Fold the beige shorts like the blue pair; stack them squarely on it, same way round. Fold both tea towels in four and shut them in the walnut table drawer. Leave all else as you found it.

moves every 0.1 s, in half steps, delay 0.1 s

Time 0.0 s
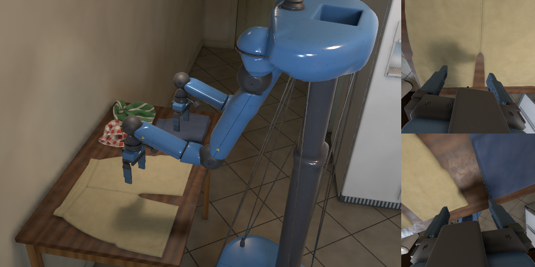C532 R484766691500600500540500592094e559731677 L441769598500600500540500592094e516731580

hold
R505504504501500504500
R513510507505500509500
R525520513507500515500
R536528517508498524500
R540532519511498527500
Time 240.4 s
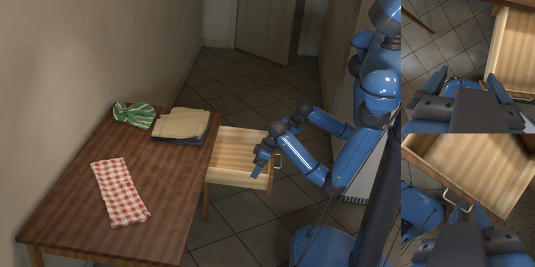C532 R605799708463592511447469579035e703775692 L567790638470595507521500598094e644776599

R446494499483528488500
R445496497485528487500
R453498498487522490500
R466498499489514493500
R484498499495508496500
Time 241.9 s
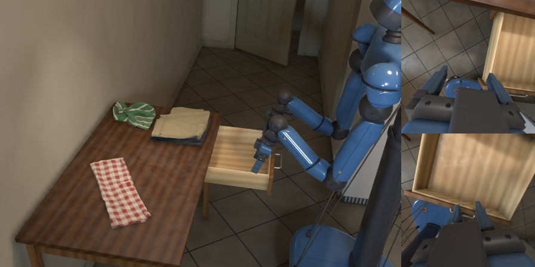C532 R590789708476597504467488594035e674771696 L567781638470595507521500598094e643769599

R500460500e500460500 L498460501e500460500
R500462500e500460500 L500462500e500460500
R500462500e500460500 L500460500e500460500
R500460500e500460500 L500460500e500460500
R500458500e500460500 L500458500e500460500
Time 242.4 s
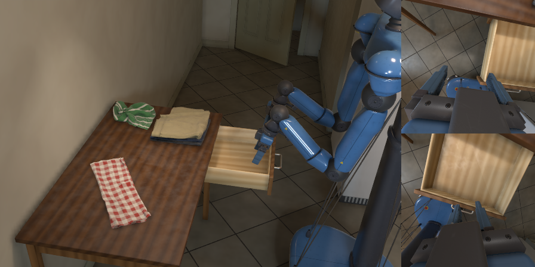C532 R590777708477597504467488594035e673760696 L567770638470595507521500598094e643758599

R500460500e500460500 L500462500e502460499
R500460500e500460500 L500460500e500460500
R502462499e500460500 L500460500e500460500
R502462499e502460499 L500462500e502460499
R500468500e504460499 L500468500e505462496
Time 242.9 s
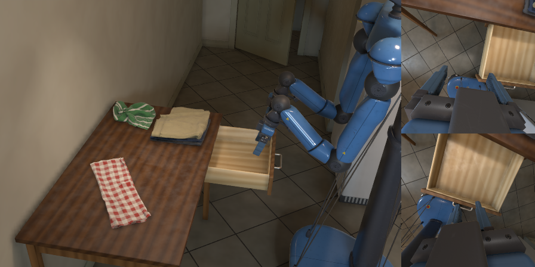C532 R590766708477597504467488594035e673748696 L567758638470595507521500598094e643747599

R500480500e504468499 L500480500e508470497
hold
hold
hold
hold
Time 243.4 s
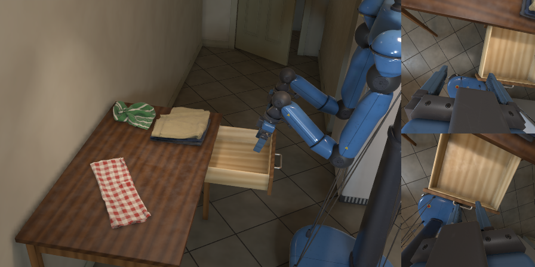C532 R590763708477597504467488594035e674742696 L567755638470595507521500598094e644741599

hold
R497500492500500500540 L496500498500508500500
R493502485500498500540 L492504496498516501500
R489506476499498498540 L486510495497526500500
R484508467499498498540 L481512495497534500500
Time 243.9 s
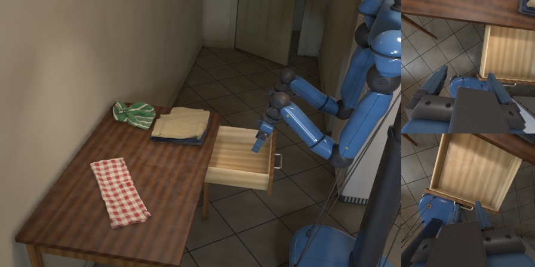C532 R589763705477597504466489593042e674742696 L566756638470595508529501596094e643741598

R483508465499496498540 L479512493497536500500
R486510465499496498531 L479512493497534500500
R486510465497496500500 L479512493497536500500
R486508465 L481512495497536500500
R485508464499498498500 L481512495497534500500
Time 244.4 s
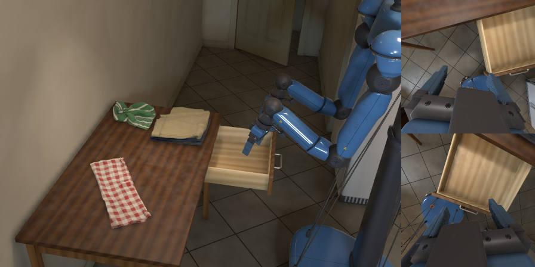C532 R585766696478598501463490593094e671742695 L560760636475596515560503580094e640740598

R483508465499496498500 L479512493497536500500
R484508467 L479514493497536500500
R486508465497498500500 L481514492497536500500
R486510465497496500500 L481512492497536500500
R484510467499496498500 L482512494497534500500
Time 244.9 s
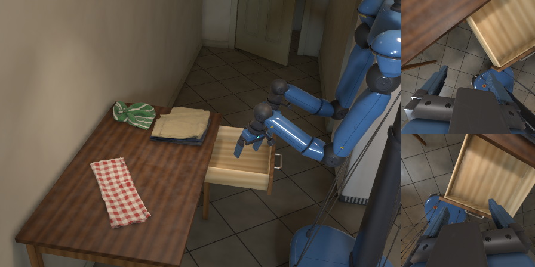C532 R580769686479598500461492592094e667741693 L554764634482596521584504554094e635739598

R483508465499498498500 L482512494497534500500
R483508465497498500500 L481512492497536500500
R486510465497496500500 L480514490497536500500
R486508465499496498500 L481512492498536501500
R485508464499496498500 L481512492497536500500
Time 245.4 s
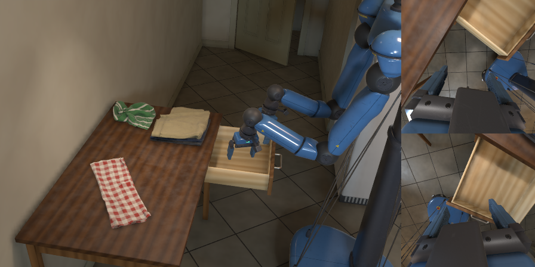C532 R575772676480598498458494590094e662740691 L549768632490597523597505522094e628737598

R486508465 L481512492497534500500
R484508467499498498500 L481512492497534500500
R484510467499496498500 L481512492497536500500
R485510464497496500500 L481512492497536500500
R486508465497498500500 L481512492497536500500
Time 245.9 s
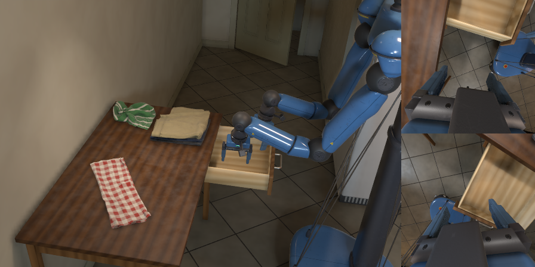C532 R571774667482598496455495589094e656739688 L543771630499597523599504487094e621733599

R486508465499496498500 L481512492498536501500
R483508465499496498500 L483512491498536501500
R483508465497498500500 L481512489497534500500
R486508465497498500500 L480514490496534501500
R486510465499496498500 L480514490496536501500
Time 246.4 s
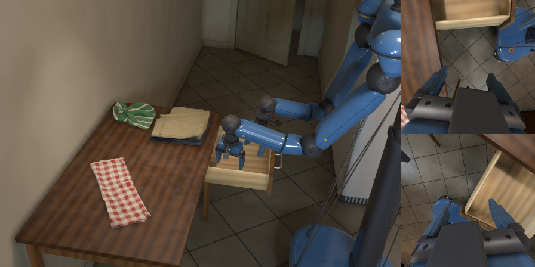C532 R566777657483598494453497588094e651737685 L538775627507598520589503454094e612729599

R484508467499496498500 L480512490497536500500
R484508467 L480512490497536500500
R485508464497498500500 L480512490497536500500
R486510465497496500500 L480512490497534500500
R485508468 L483512491497534500500
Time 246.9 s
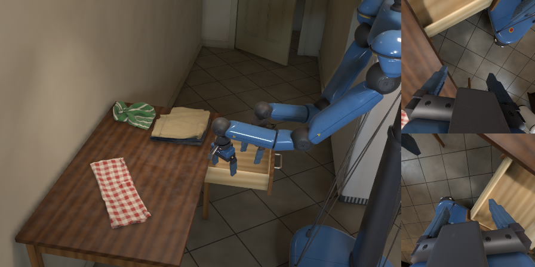C532 R562780647484598492450499587094e645734681 L532779625513598513567501426094e604723601

R489506473499498498500 L487508493498528501500
R491504479 L489506496498520501500
R497502490500498500500 L493504498
hold
L502498499500500500500
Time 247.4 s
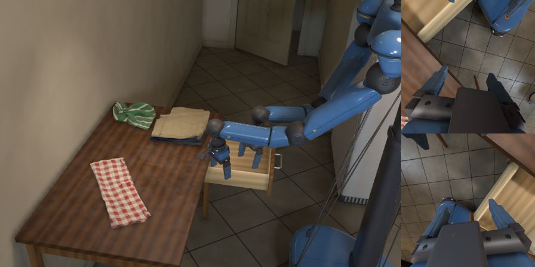C532 R559781642485599491448500586094e641731678 L529781623515598509552500415094e598718602

hold
hold
B503504499
B507511498
B513519496
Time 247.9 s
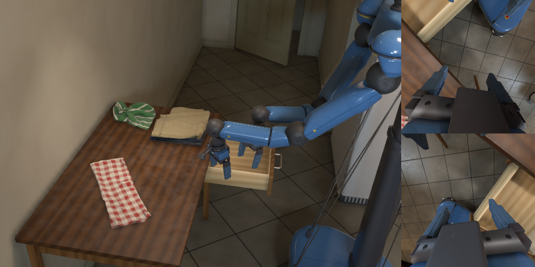C532 R559781641485598491449500586094e641731677 L528781623515598509552500414094e598718601

B517526494
B522532493
B525537493
B528541492
B530544491
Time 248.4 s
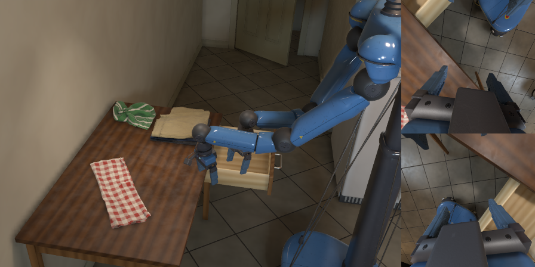C532 R543781630485598492451500587094e628731666 L513781612515598509550500413094e584718591

B531546490
B532546490
B531545491
B530543491
B527540491
